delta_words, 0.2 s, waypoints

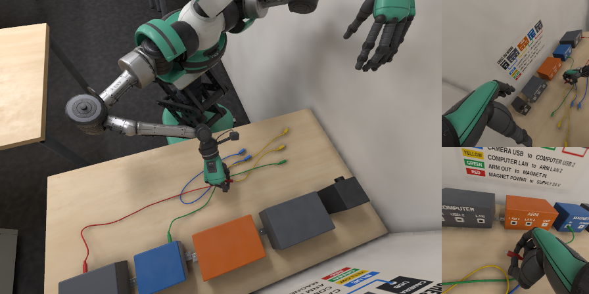R 70 724 210, 46 89 -7, -6 -5 -100, 1, tips 18 35 106, 18 56 109, 6 45 62, -10 42 56, -21 41 51. L 329 296 409, -1 100 -8, 5 8 100, 96, tips 15 12 123, 21 -106 124, 4 -106 125, -13 -107 122, -28 -104 102. Base. Camera 1516, 5 90 44, 100 -6 0

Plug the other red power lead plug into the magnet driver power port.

R right 10 up 36 near 4 cw 6 tipright 6 close 1t500506497i501494496m500500500r500501499l500500500 L right 0 B500500500
